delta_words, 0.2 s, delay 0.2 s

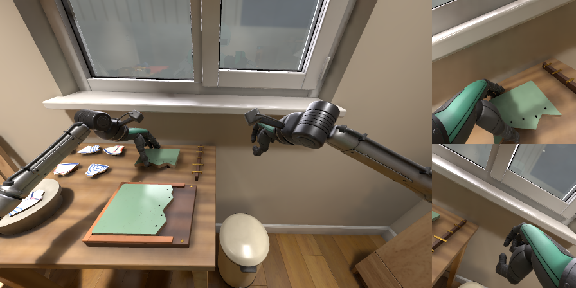R 124 265 388, -20 94 27, 5 -27 96, 8, tips 18 31 106, 18 63 107, 6 44 74, -10 40 66, -21 39 59. L -232 355 458, 31 95 -1, -1 -1 -100, 95, tips 15 8 124, 21 -101 126, 4 -102 126, -12 -103 122, -28 -102 104. Base. Camera 390, 2 55 83, 100 -3 0

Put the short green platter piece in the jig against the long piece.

R right 0 open 1t500500500i500500500m500500501r500500500l500500500 L down 4 tipaway 0 close 1t500498500i500499500m500501500r500501500l500500500 B500500500
